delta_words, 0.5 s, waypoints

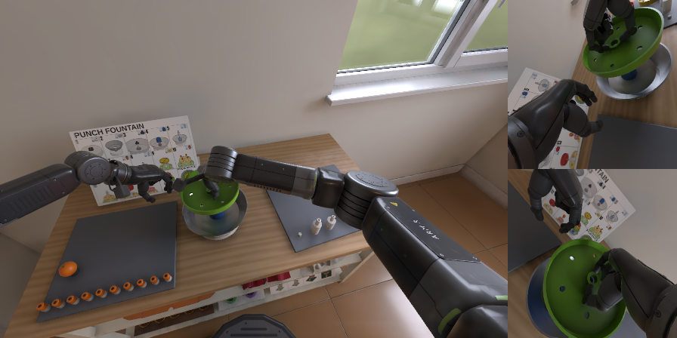R -137 522 406, 0 100 0, -52 1 85, 15, tips 17 26 107, 17 66 108, 6 45 63, -10 43 56, -22 42 51. L -303 535 401, 0 100 0, -65 0 -76, 38, tips 15 -20 124, 24 -73 125, 6 -73 125, -10 -41 66, -22 -39 60. Base. Head 0 46. Camera 1459, 0 72 69, 100 0 0

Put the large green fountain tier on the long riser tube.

R right 2 down 7 away 2 ccw 1 close 15t500509496i502490495m500500500r500500500l500500500 L right 0 tipaway 0 open 1t500501500i500500500m500500500r500500500l500500500 B500500500
